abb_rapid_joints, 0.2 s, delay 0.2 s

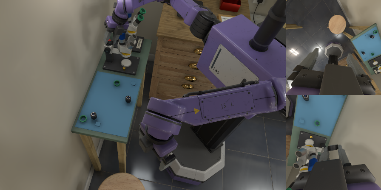R joints 110 102 86 123 -65 -110 -25, 421 -472 284, 33 -16 -93, 93 -13 35, 32. L joints 144 -1 23 63 19 -101 53, 576 113 405, 0 0 -100, 0 -100 0, 94. Torso joints 785. Camera 749 259 1012, -34 -44 -83, -85 53 6
T_ROB_R: MoveAbsJ [109.8,101.6,85.9,123.5,-65.3,-109.7,-25.0], vmax, fine, tool0;
T_ROB_R: g_MoveTo 31.7;
T_ROB_L: MoveAbsJ [144.4,-1.0,23.4,62.6,18.7,-101.1,52.6], vmax, fine, tool0;
T_ROB_L: g_MoveTo 94.0;
Set_torso [785.4];

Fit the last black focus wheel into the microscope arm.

T_ROB_R: MoveAbsJ [111.0,112.7,88.0,109.3,-53.4,-112.7,-34.6], vmax, fine, tool0;
T_ROB_R: g_MoveTo 0.0;
T_ROB_L: MoveAbsJ [144.3,-1.0,23.4,62.9,18.4,-100.7,52.4], vmax, fine, tool0;
Set_torso [787.3];
